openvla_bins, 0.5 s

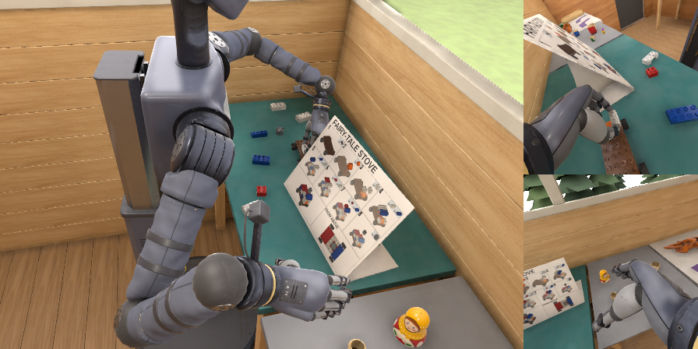R 87 173 684, 20 9 97, 94 27 -22, 96, tips 15 -12 123, 21 106 124, 4 106 125, -13 107 122, -28 104 102. L 159 -99 1405, -34 73 59, -16 -66 73, 15, tips 14 -26 124, 15 -67 125, 7 -45 63, -10 -43 56, -22 -42 51. Base. Camera 1723, 5 -74 -67

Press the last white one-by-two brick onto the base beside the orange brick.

128 128 128 128 128 128 255 128 128 128 128 128 128 128 128 128 128 128 128 128 128 128 128 131 130 128 129 128 1 128 128 128 128 128 128 128 128 128 128 128 128 128 128 128 128 128 128
